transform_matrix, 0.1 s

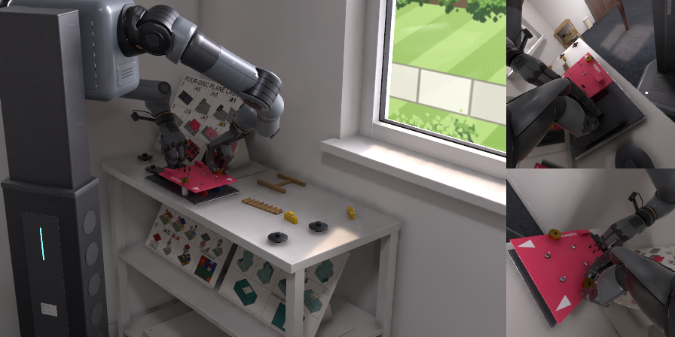R 451 -226 63, -1 -1 -100, 13 99 -1, 18, tips 17 30 123, 25 64 124, 6 64 124, -13 42 57. L 481 -46 47, 0 0 -100, 52 86 0, 9, tips 17 -33 123, 24 -57 125, 6 -58 125, -14 -43 56. Base. Camera -1541 -1037 849, 89 31 -34, 33 -94 0
right matrix: -0.991 0.131 -0.010 0.451 0.131 0.991 -0.007 -0.226 0.009 -0.009 -1.000 0.063; gripper: 0.018; thumb: 0.017 0.030 0.123; index: 0.025 0.064 0.124; middle: 0.006 0.064 0.124; ring: -0.013 0.042 0.057
left matrix: -0.856 0.517 -0.001 0.481 0.517 0.856 -0.003 -0.046 -0.001 -0.003 -1.000 0.047; gripper: 0.009; thumb: 0.017 -0.033 0.123; index: 0.024 -0.057 0.125; middle: 0.006 -0.058 0.125; ring: -0.014 -0.043 0.056
base: 0.000 0.000 0.000

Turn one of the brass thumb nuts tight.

right matrix: -0.846 0.533 -0.004 0.454 0.533 0.846 -0.002 -0.224 0.002 -0.004 -1.000 0.063; gripper: 0.002; thumb: 0.019 0.049 0.117; index: 0.024 0.057 0.122; middle: 0.006 0.056 0.121; ring: -0.013 0.041 0.057
left matrix: -0.856 0.517 -0.001 0.482 0.517 0.856 -0.002 -0.045 0.000 -0.003 -1.000 0.043; gripper: 0.000; thumb: 0.019 -0.052 0.117; index: 0.024 -0.047 0.121; middle: 0.006 -0.052 0.123; ring: -0.013 -0.043 0.056
